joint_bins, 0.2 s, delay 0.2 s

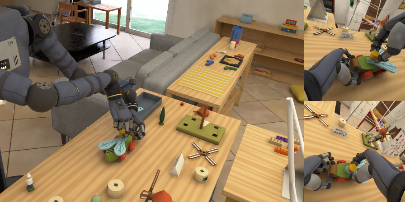R joints 76 -11 -92 66 44 -99 110, 558 108 96, -1 0 -100, 83 -56 -1, 28, tips 15 24 124, 24 68 126, 5 67 126, -10 42 56, -22 41 51. L joints 18 30 -17 83 83 -52 6, 566 161 28, -10 -79 -60, -99 13 0, 27, tips 16 -19 107, 16 -77 108, 6 -45 63, -10 -43 56, -22 -42 51. Torso joints 701. Camera 912 -781 781, -24 84 -49, 94 33 11

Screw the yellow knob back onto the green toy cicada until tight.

130 153 127 150 132 180 59 101 128 128 128 128 128 128 129 128 127 128 128 132 129 127 132 128 128 128 127 129 128 127 30 128 128 128 128 128 128 128 128 128 128 128 128 128 128 128 128
